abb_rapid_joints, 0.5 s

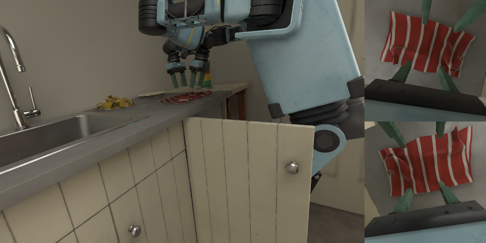R joints 111 13 -98 73 104 -88 -115, 513 -43 981, -18 1 -98, 9 100 0, 66. L joints 115 11 -101 115 72 -82 102, 402 -18 981, 33 -2 -94, -8 -100 0, 66. Torso joints 468. Base. Camera -70 836 1064, 54 -80 -26, -84 -53 -12
T_ROB_R: MoveAbsJ [110.7,12.7,-97.7,73.2,103.6,-88.3,-115.4], vmax, fine, tool0;
T_ROB_R: g_MoveTo 66.4;
T_ROB_L: MoveAbsJ [114.8,11.1,-101.2,114.9,72.3,-82.0,101.5], vmax, fine, tool0;
T_ROB_L: g_MoveTo 66.1;
Set_torso [468.2];
Set_base [0.0,0.0,0.0];

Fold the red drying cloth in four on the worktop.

T_ROB_R: MoveAbsJ [110.3,11.7,-97.7,72.3,103.2,-87.9,-115.2], vmax, fine, tool0;
T_ROB_L: MoveAbsJ [114.3,10.1,-101.5,114.3,71.0,-81.8,102.2], vmax, fine, tool0;
Set_base [0.1,0.0,0.0];
